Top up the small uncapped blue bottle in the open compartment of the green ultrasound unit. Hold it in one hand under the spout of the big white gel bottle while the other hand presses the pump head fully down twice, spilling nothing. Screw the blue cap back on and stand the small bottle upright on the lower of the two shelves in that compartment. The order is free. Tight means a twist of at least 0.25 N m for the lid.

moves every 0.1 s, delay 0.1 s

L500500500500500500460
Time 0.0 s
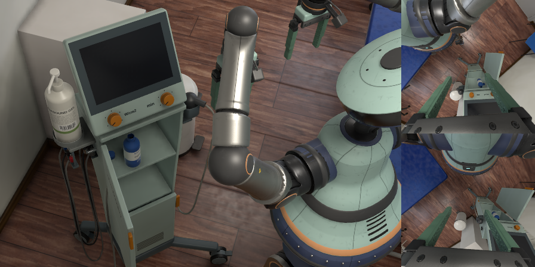C553 R575747505500600500414500448080e641713508 L527748463499600499414499449080e523722400

L499502501500499500460
L498506503501498499461e494504500
L496514506502495498500e485509500
L494523511503491497500e483511499
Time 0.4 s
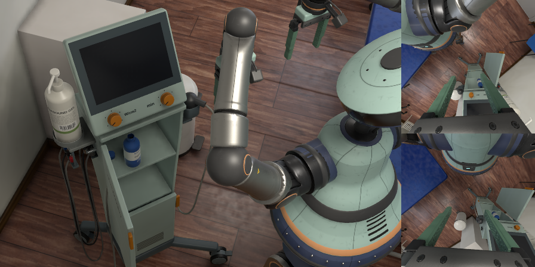C553 R575747505500600500414500448080e641714508 L527750464500600501415500447055e522722400

L492532515503487496500
L490539518504484495500
L489542520505483494500
L488543521505483494500
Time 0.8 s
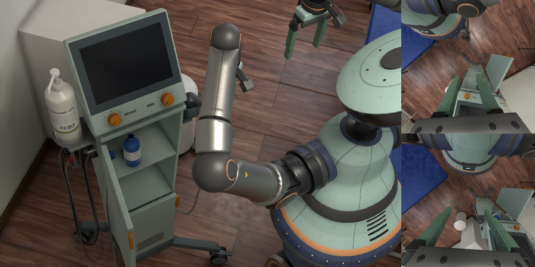C553 R575747505500600500414500448080e641713508 L523765471506600506428508431039e515727399

L488544521505483495500
L488543521506483495500
L488543520506483494500
L488543520505483494500e489511501
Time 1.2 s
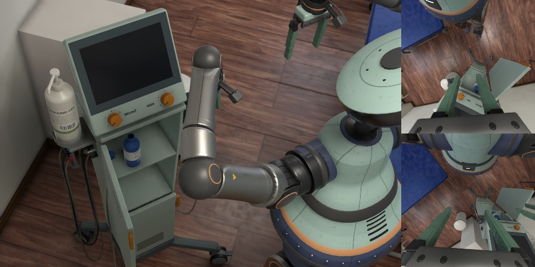C553 R575747505500600500414500448080e641713508 L518784479511598516449520416039e508733399

R499501500 L487542520505483495500
R499502501499500500500 L487542520505483495500
R497508501497502500500 L487539518506483494500
R493516502494503500500 L487536515506483494500
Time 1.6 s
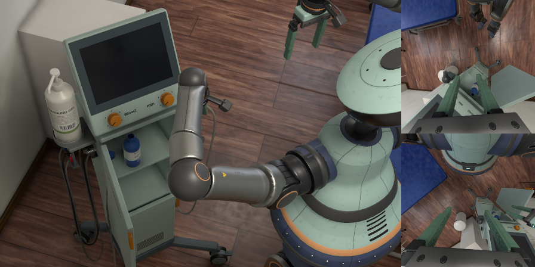C553 R574748505500600499414499449080e641714509 L513802488514595527473530408039e503738400

R489526504491505500500 L487530510507484494500
R485535506488507500500e494510522 L486526506507485493500
R482541507485508500500e492513525 L486523504507484492500
R481544507484508500500e491517527 L486522503507484492500e497516488
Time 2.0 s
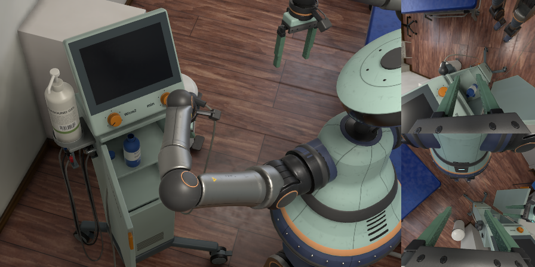C553 R568762507499598482410492458080e638718518 L506816492516590541503542409039e498748397

R481545507484509500500e490521529 L486522502507485493500e498515488
R480544507484509500500e488523529 L485522502507485493500e499514489
R480543508484509500500e488525528 L485521502508485492500
R480544508484509500500e488528527 L485522502507484492500
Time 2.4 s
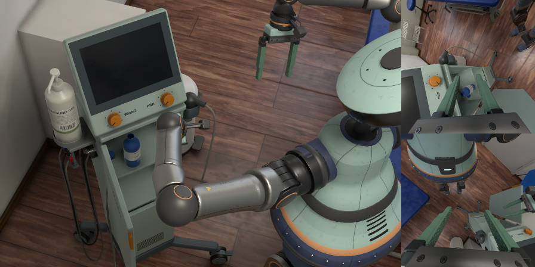C553 R560779510496592461405484472080e634725528 L501825492516583553525549416039e497753393

R480544508484509500500e487532526 L485522502507484493500
R480543508485509500500e487535525 L485522501507485493500
R480542508485509501500e487537523 L485521501507485492500
R479543508484509501500e487540520 L484522501507484492500
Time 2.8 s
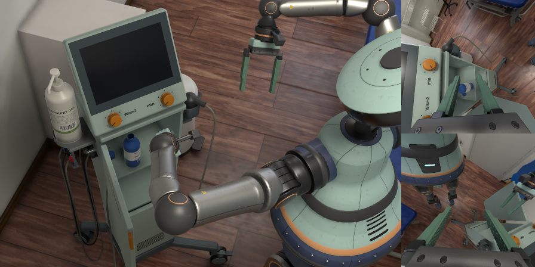C553 R552798513490580441403480489080e628739539 L495834493512575565549553430039e497757391

R480542507484509501500 L484522502507484492500
R481540504485510501500 L486521503507485492500
R481537499486511501500 L488519504507486491500
R482533495487511502500 L489517505506486490500
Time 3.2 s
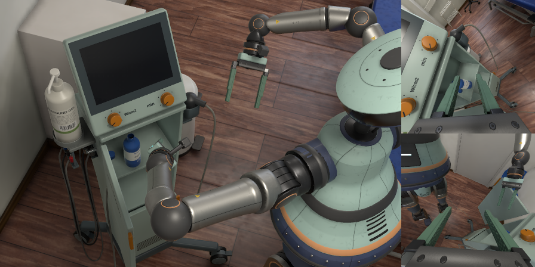C553 R543816515480564426403479508080e623757547 L489843494505566575569552450039e495763391

R482531492487512502500 L490516507506486489500
R483530491487513503500e501533507 L490516507506487489500
R483530490487513503500e501533506 L491516507507487489500
R484530489487513503500 L490516508507487489500
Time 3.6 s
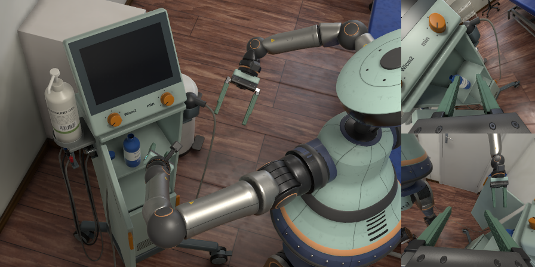C553 R535830512464547420407479529080e622773551 L484851497499559581585543470039e492773391

R483529490487513503500 L490516508506487488500
R483530490487513502500 L491516508506487488500
R484529491487513502500 L490516507507487489500
R484530490487513503500 L490517506507487489500e498521506
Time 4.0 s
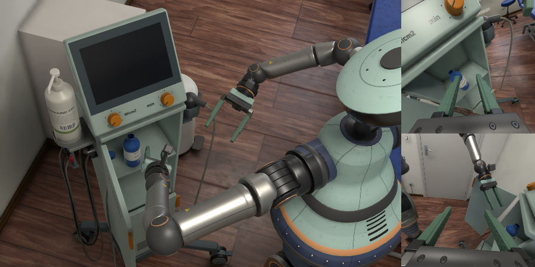C553 R528843508447530420415484550080e623791551 L480857501492551585596529492039e491784392

R484529491487513503500 L490516507507487489500e498518508
R484529491487513503500 L490515508507487489500
R484528492488512503500 L489516507507487489500
R486526492489511502500 L487515509507487490500
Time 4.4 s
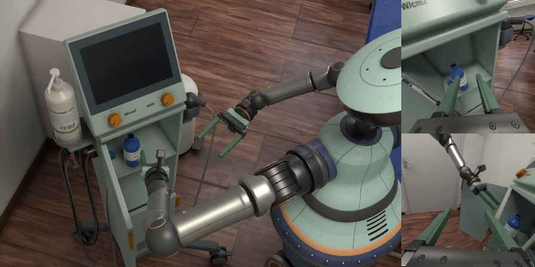C553 R520857503430510429428494570080e623815543 L475865505482543588598509516039e491796396

R489519494491508502500 L483512514508488494500
R493513497494506501500 L478509519509489497500
R496507499497504500500 L476506521509491499500
L476503521508492501500
